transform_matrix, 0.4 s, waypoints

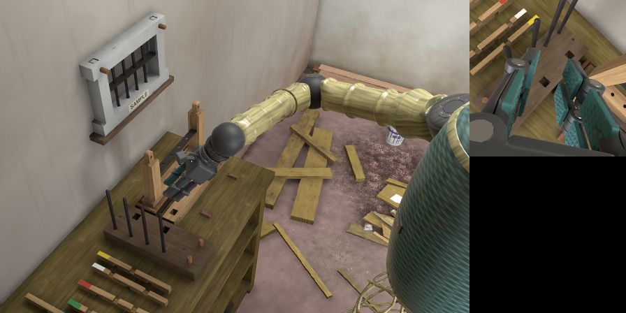R 757 -124 261, 60 13 -79, 21 -98 0, 30. Base. Camera 489 704 1214, 9 -72 -69, -98 -17 4
matrix: 0.769 0.211 0.603 0.757 0.166 -0.978 0.130 -0.124 0.617 0.000 -0.787 0.261; gripper: 0.030
base: 0.000 0.000 0.000

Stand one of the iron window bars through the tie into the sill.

matrix: 0.723 0.055 0.688 0.749 0.041 -0.998 0.037 -0.062 0.689 0.001 -0.724 0.240
